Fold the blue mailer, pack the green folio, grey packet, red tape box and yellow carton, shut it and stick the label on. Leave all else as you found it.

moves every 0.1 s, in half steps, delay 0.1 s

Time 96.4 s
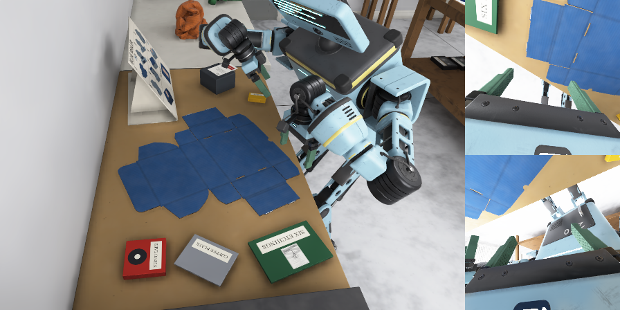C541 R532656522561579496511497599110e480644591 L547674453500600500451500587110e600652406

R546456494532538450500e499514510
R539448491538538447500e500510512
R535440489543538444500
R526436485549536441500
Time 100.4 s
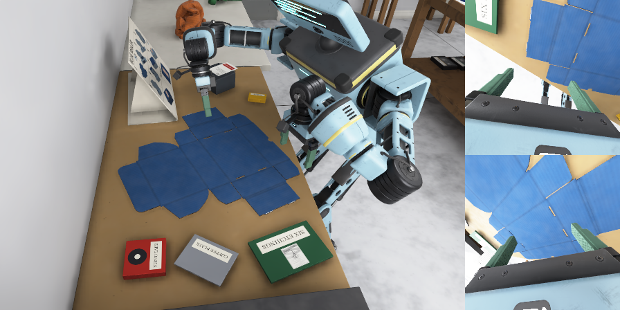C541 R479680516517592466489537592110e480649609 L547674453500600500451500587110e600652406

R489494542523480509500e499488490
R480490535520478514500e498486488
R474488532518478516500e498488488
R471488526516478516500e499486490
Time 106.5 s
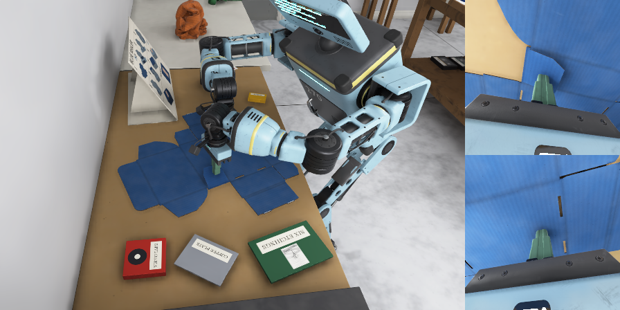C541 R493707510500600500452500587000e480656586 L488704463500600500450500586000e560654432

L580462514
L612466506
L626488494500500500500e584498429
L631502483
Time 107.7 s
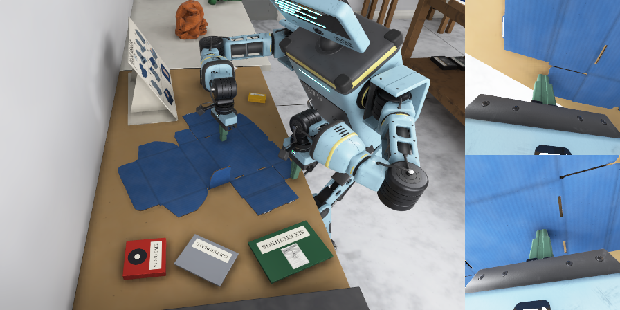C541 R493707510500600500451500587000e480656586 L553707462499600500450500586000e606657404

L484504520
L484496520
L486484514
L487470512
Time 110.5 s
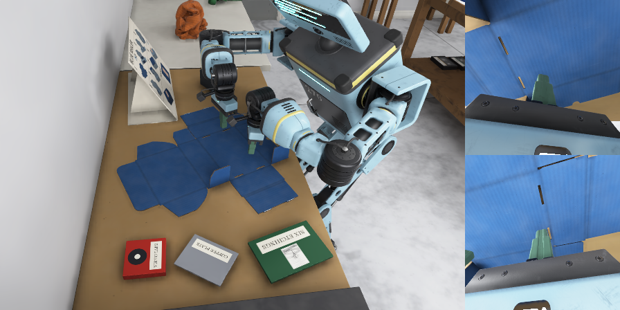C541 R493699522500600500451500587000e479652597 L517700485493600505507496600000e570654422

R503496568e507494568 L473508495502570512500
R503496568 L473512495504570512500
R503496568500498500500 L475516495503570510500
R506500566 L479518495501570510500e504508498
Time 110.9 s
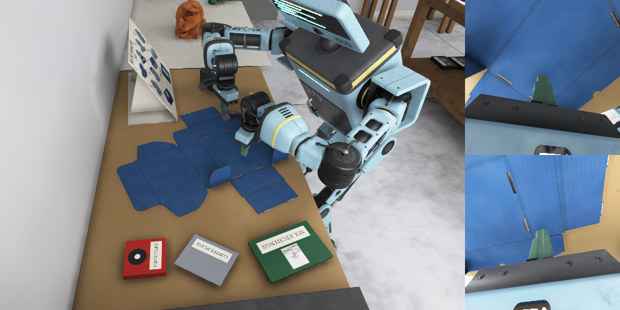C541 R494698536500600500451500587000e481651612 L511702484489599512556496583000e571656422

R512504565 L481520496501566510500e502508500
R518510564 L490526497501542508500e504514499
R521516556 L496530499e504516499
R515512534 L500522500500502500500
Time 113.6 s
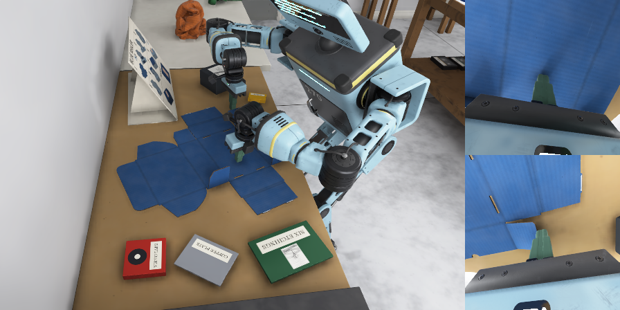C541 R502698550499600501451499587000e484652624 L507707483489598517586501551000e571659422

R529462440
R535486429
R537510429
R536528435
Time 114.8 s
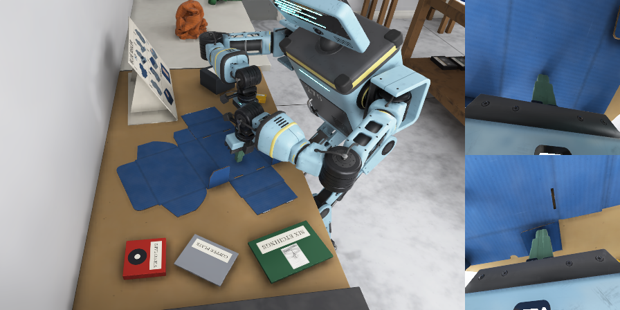C541 R511703524498600499451500587000e480654593 L507707483489598518586501551000e571659422

R378490506497500504500
R373502516497500506500e502492548
R372504525497500506500e504492546
R374504526497500506500e504496544
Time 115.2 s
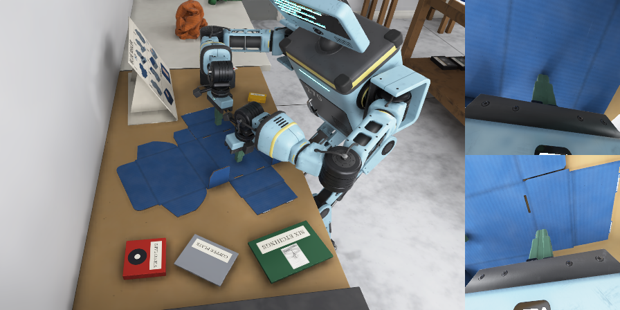C541 R485700526495600497451500587000e480651602 L507707483489598518586501551000e571659422

R376508524497500506500e504502530
R378520508497500506500e500506502
R388532492497500506500
R432538487
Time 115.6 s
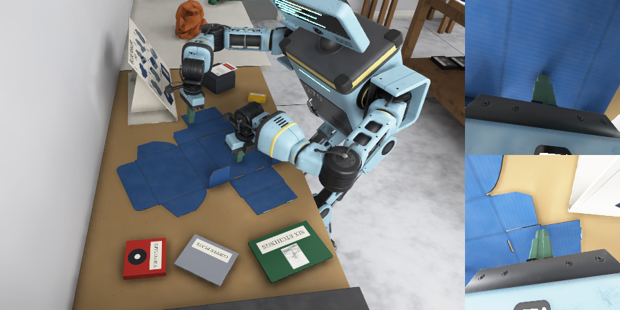C541 R458703529491599494451500587000e480651608 L507707483489598518586501551000e571659422

R478530489
R506518483
R513504478
R511496478
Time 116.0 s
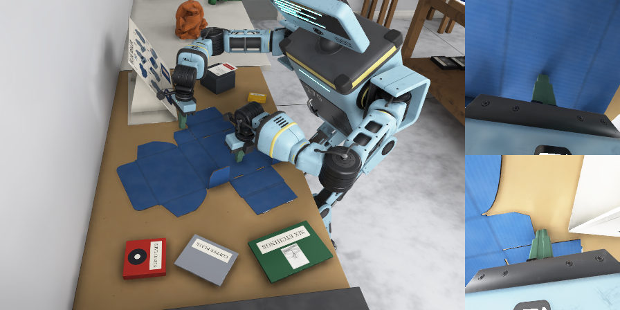C541 R453707527489599494451500587000e480654604 L507707483489598517586501551000e571659422

R506486487
R506472487
R510460483
R517450472499498496500
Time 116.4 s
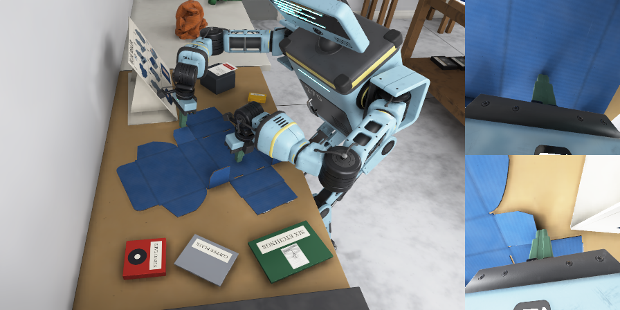C541 R454703526489599495451499587000e480653603 L507707483489598517586501551000e571659422

R521446463501498494500
R530452450503500492500e500472450
R535466441504500487500e502476437
R537490431504500487500e505490427
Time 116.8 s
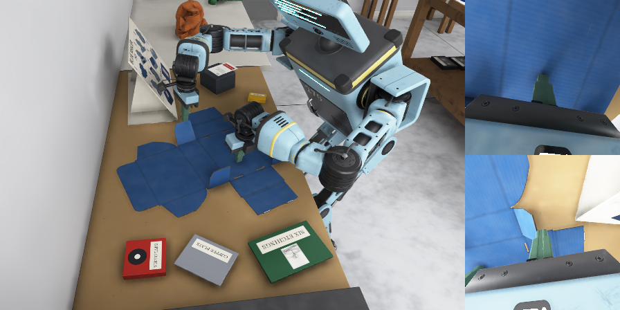C541 R458692518493600497451499587000e479648596 L507707483489598517586501551000e571659422

R537512427504500487500e508504422
R533530431e509512432
R529542440
R520552453
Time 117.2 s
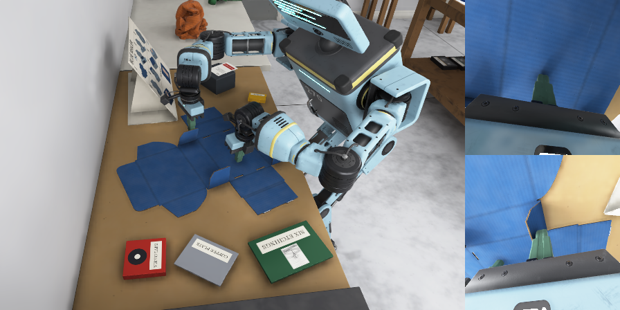C541 R466695504500600500451500587000e481647580 L507707483489598518586501551000e571659422

R512552466500500500500
R506546481
R501526494
R492480503501500496500
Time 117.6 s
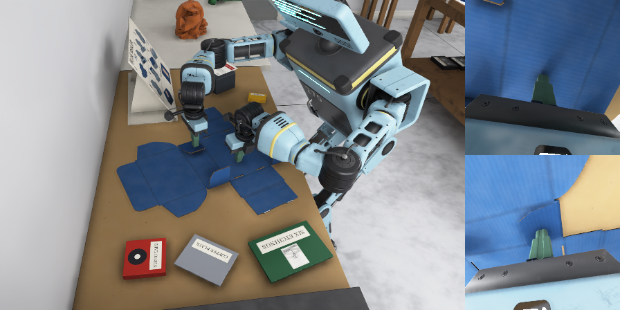C541 R468705497500600500451500587000e482652573 L507707483489598518586501551000e571660422

R483436510505500491516
R474414513507500489500
R468418516507500489529e506452485
R450440523507500489500
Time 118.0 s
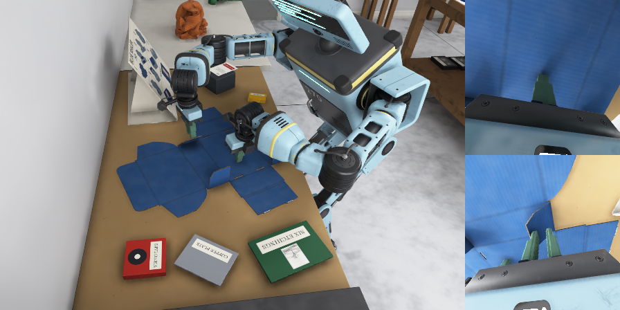C541 R464691500506600503451500587023e483648572 L507707483489598518586501551000e571660422

R439464526507500489500
R456486518
R483494506
hold
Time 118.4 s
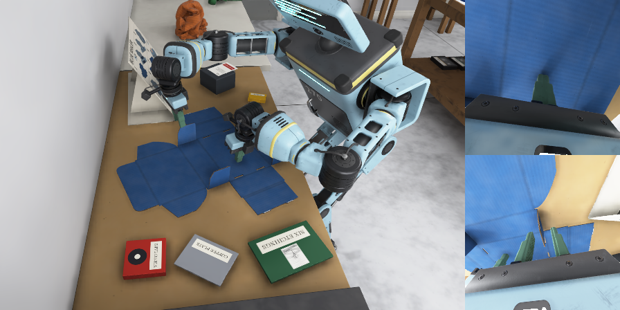C541 R455684504512599506451500587034e484642568 L507707483489598518586501551000e571659422

hold
hold
hold
R498524496503500496500 L490500513502502500500
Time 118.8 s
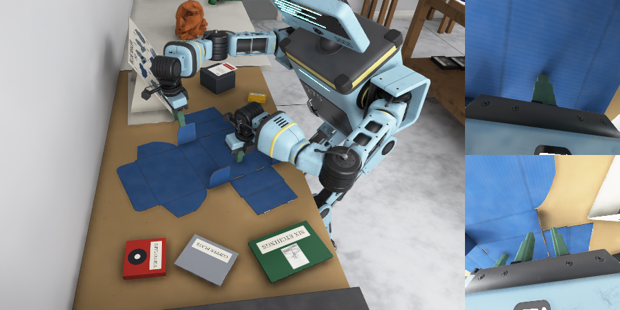C541 R455684504512599506451500587034e484642568 L507707483489598518586501551000e571659422

R499546492505502491497 L478486529502504500500
R501558494507502489507 L461484555
R502556498505500491505 L455492574
R502550498503500494500 L467516561
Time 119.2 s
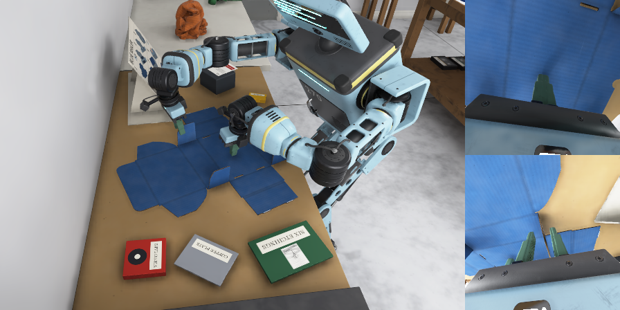C541 R455693503518598510452500587031e486646564 L501705491490598519587500549000e566659426

R501540496502500498505 L482532531500500500500
R503522496500500500505 L493526509
R502510498500500500505 L499520504500500500500
R496504501500500500507
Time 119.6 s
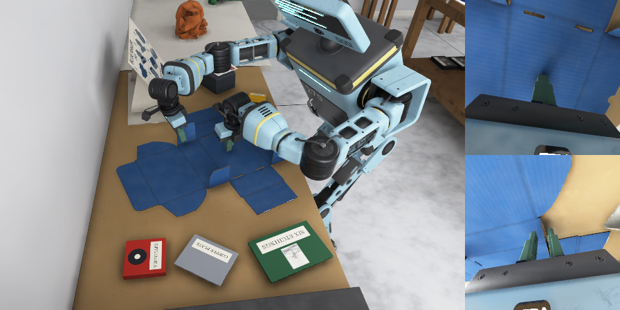C541 R456700502519597511451500587020e487650561 L498707497489598518587500549000e560660433

R496502501500500500505
R498500500500500500505
R498500500500500500505
R498500500500500500505
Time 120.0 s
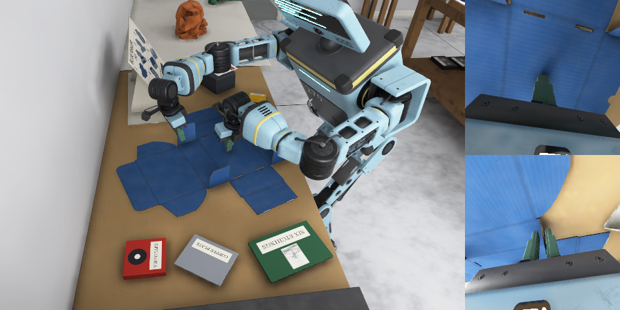C541 R456700503519597511451500587010e487650561 L498707497489598518587501549000e560660433

R498502500500500500505
R498502500500500500505
R498502500500500500505
R498502500500500498505
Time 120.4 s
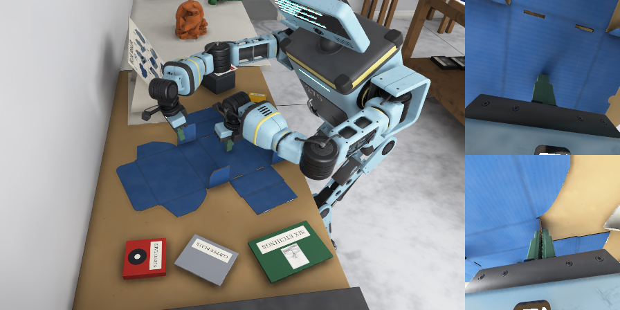C541 R456700503519598511451499587003e487650561 L498707497489598518587501549000e560660434

R498500500500500500500
R500492502499500504500
R507482505495500507500e485486536
R515472510492500513500
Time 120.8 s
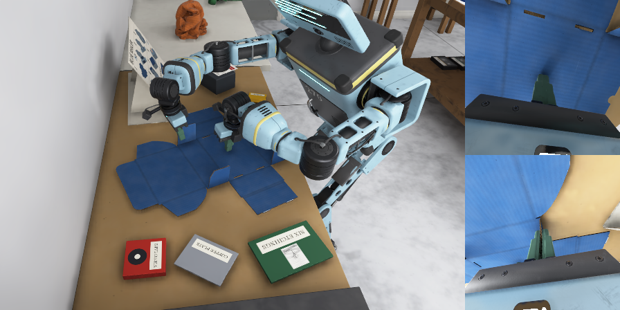C541 R456700503516598510451499587003e486650563 L498707497490598518587500549000e560660434

R526466515488500518500
R535466520486500520500
R543472523487498522500
R549480524487498522500
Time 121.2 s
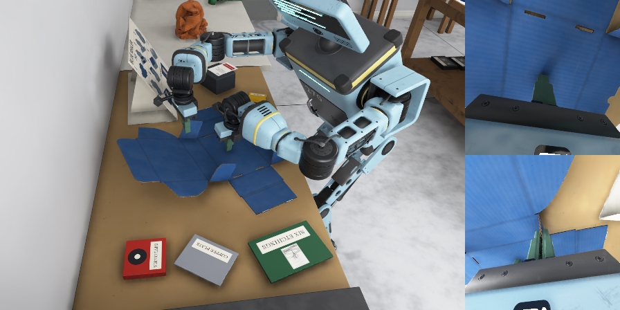C541 R461694507501600501452499588003e481648578 L498707498490598518587500549000e559660434

R554492525486498520500
R554504525486496520500
R551516524486496520500
R545526520490496517500e499508540
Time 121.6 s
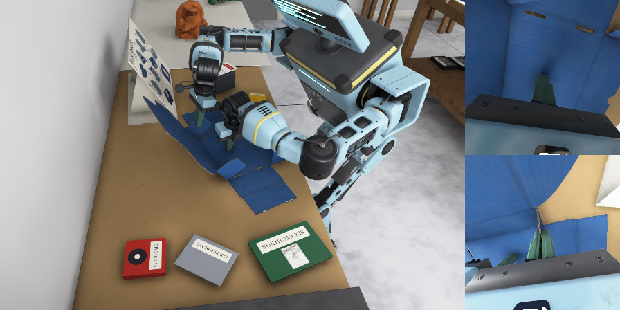C541 R471692512481598490452500588003e479647592 L498707498490598518587500549000e559660434

R539532517492496513500e500510532
R532534512491496511500e501514522
R525534509493498509500 L498516498
R514526502 L498498498e500490498
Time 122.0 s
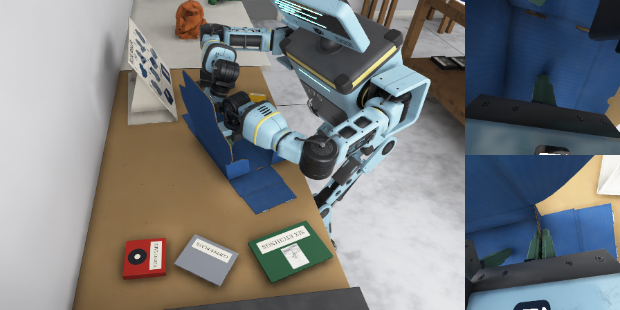C541 R478696516467593482452500588003e479648600 L498707498490598518587500549000e559660434

L502478504
R502512498502496498500 L532468528
L566474556
L587488563
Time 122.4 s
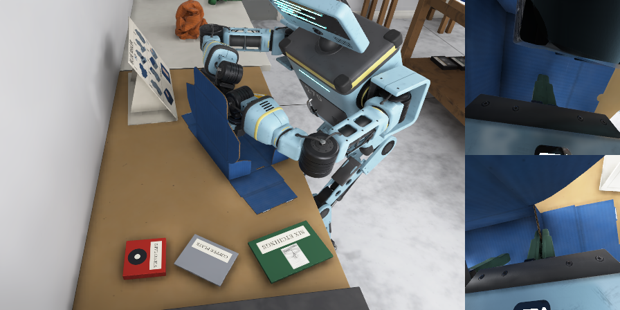C541 R479697516466592481452501587003e479649601 L503703502490598518587500549000e559657433

L594498560
L596502556e498498502
L594500558
L584496570
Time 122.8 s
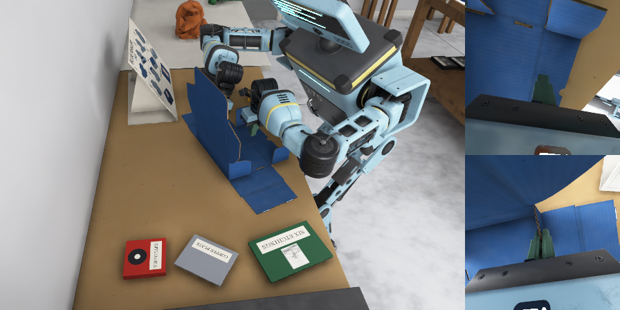C541 R479697516466592481452501587003e479650601 L523702515489598518587500549000e559658433

L568494576
L539494551
hold
L500500500
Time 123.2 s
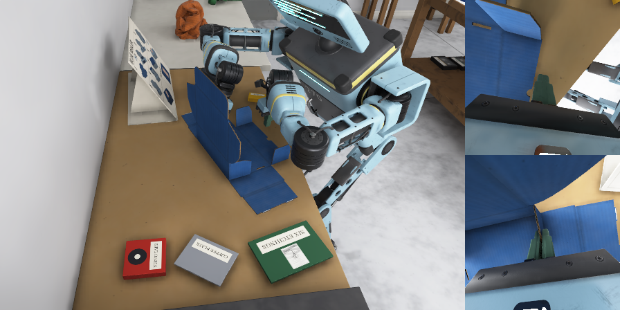C541 R479697516466592480451501587003e479650601 L535701527489598518587500549000e554657440

hold
R500512498502500498490 L500504500
L502522502500502500500
L502540502
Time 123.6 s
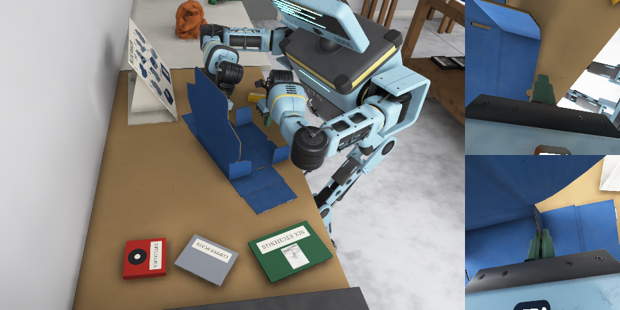C541 R479697516466592481452501588002e479650601 L535702527490598518587500549000e554657441

L498538498500502500500
L491526495
R502512500 L485512492
R504512501 L478506489
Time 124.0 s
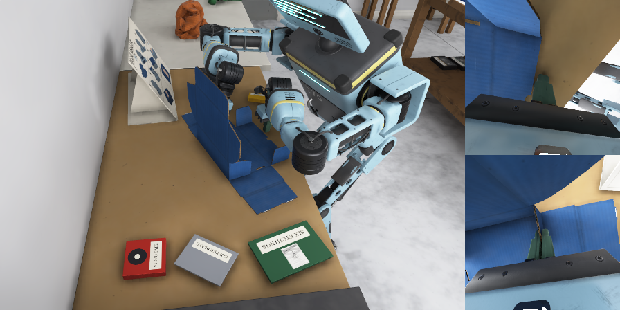C541 R479697516466592481452501588002e479650601 L535708527490598519588500547000e555662440

R504510501504498498500 L480506488
hold
hold
L487498494
L487488494
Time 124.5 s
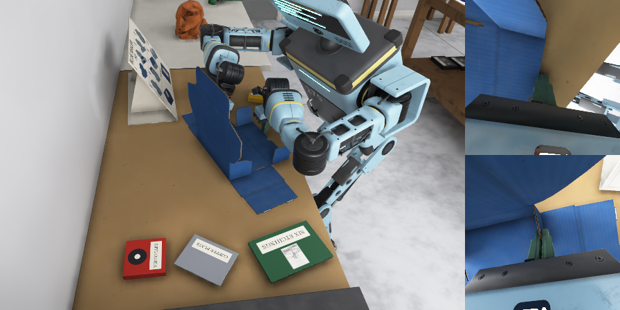C541 R480697516465592480452500587002e479650601 L533708526491598519588498547000e555662440

L487472494
L485462494497500506500
L476456489491500521500
L466454486485500538500e492444503
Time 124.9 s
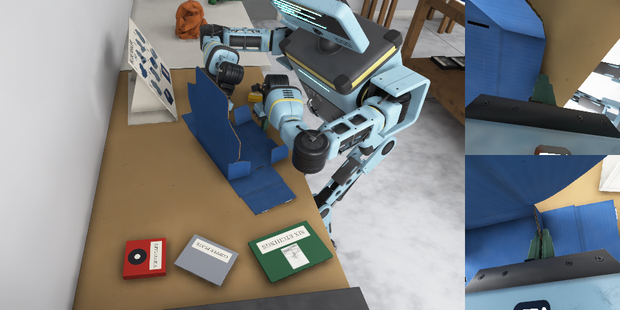C541 R479697516465592480452500588002e479650602 L532703525491598518588499547000e555659440

L455456482484500548500
L447464477490502550500
L446474473507504535500
L450484468524506517500
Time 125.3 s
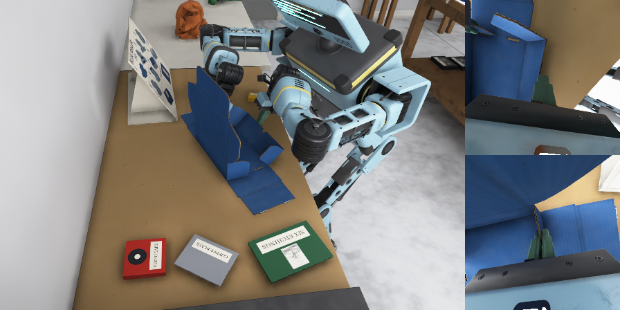C541 R479698516465591481452500588002e479650602 L526694523463592511585528545000e554649439

R508506499 L460488471542510501500
L469490476551510491500
L480494484535504493500
L489496493514500498500
